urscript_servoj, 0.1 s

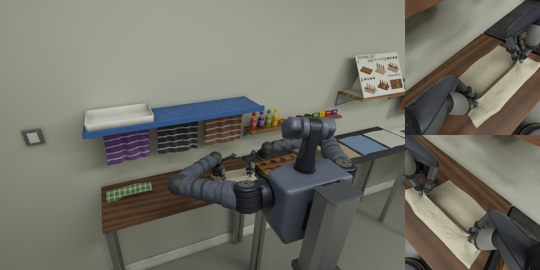R joints 90 36 -106 97 75 -48 57, 551 -73 884, -26 17 -95, 93 30 -20, 0, tips 14 44 124, 21 51 126, 4 49 127, -12 47 122, -27 49 109. L joints 74 43 -84 102 66 -61 53, 545 108 892, -24 -19 -95, -95 24 20, 0, tips 14 -43 125, 25 -48 125, 6 -49 127, -10 -43 56, -22 -42 51. Torso joints 683. Base. Camera -568 616 1816, 84 -29 -45, -32 -95 -1
servoj([1.5648, 0.6251, -1.8582, 1.6959, 1.3017, -0.8299, 0.9868]) # right
rq_move(255) # right
set_thumb([0.014, 0.044, 0.124]) # right
set_index([0.021, 0.051, 0.126]) # right
set_middle([0.004, 0.049, 0.127]) # right
set_ring([-0.012, 0.047, 0.122]) # right
set_little([-0.027, 0.049, 0.109]) # right
servoj([1.2842, 0.7531, -1.4644, 1.7732, 1.1562, -1.0596, 0.9272]) # left
rq_move(255) # left
set_thumb([0.014, -0.043, 0.125]) # left
set_index([0.025, -0.048, 0.125]) # left
set_middle([0.006, -0.049, 0.127]) # left
set_ring([-0.010, -0.043, 0.056]) # left
set_little([-0.022, -0.042, 0.051]) # left
set_torso([0.683])
set_base([0.000, 0.000, 0.0000])

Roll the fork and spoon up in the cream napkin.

servoj([1.5624, 0.6222, -1.8587, 1.6941, 1.2997, -0.8331, 0.9894]) # right
set_thumb([0.019, 0.074, 0.109]) # right
set_index([0.019, 0.030, 0.116]) # right
set_middle([0.005, 0.038, 0.121]) # right
set_little([-0.028, 0.049, 0.109]) # right
servoj([1.2818, 0.7525, -1.4628, 1.7678, 1.1597, -1.0599, 0.9280]) # left
set_thumb([0.019, -0.075, 0.109]) # left
set_index([0.019, -0.032, 0.118]) # left
set_middle([0.004, -0.032, 0.116]) # left
set_ring([-0.010, -0.044, 0.055]) # left
set_base([0.000, 0.000, 0.0005])
